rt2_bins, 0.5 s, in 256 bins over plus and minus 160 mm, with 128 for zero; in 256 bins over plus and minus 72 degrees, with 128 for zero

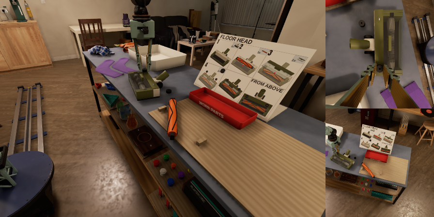R 895 -171 82, 0 0 -100, -92 39 0, 26. Base. Camera 486 -966 391, 47 68 -56, 83 -56 1

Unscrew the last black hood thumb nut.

0 128 128 128 128 128 207 232 128 128 128
